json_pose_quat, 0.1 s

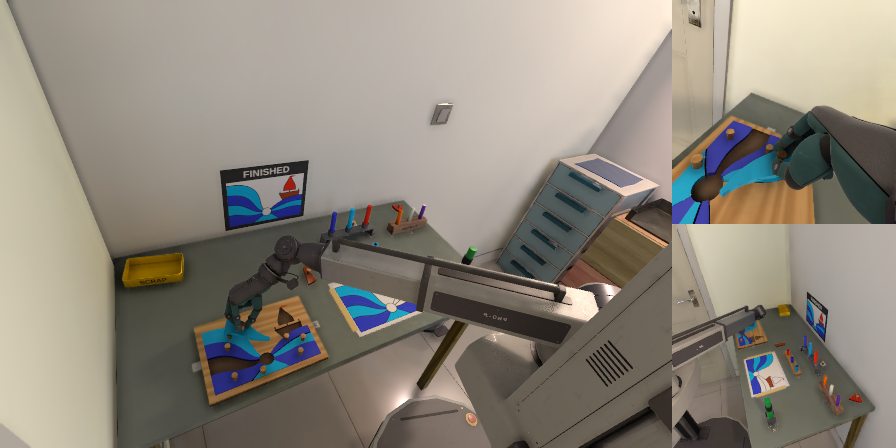R 310 712 78, -36 10 -93, -17 97 18, 7, tips 15 36 121, 24 58 122, 7 58 122, -8 29 71, -17 30 63. Base. Camera -214 667 851, 75 -23 -62, -18 -97 14
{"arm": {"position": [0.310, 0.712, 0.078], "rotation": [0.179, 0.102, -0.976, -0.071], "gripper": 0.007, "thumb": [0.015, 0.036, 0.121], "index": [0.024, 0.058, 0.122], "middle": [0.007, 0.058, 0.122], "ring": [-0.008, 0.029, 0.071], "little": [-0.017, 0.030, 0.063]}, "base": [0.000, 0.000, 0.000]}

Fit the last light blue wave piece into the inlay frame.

{"arm": {"position": [0.284, 0.726, 0.078], "rotation": [0.188, 0.186, -0.963, -0.056], "gripper": 0.000, "thumb": [0.015, 0.039, 0.120], "index": [0.023, 0.056, 0.121], "middle": [0.007, 0.057, 0.122], "ring": [-0.008, 0.030, 0.069], "little": [-0.016, 0.030, 0.064]}}
